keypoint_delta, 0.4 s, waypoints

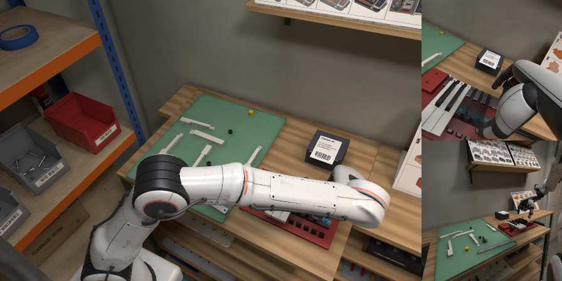R 265 824 535, -21 96 18, 53 -5 85, 65, tips 21 7 176, 21 125 178, 9 62 105, -14 57 90, -31 55 83. Base. Camera 1801, -6 71 70, 100 9 0

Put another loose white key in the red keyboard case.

R488490515491501484507500513t500487500i500515500m500500500r500500504l501500502 B500500500
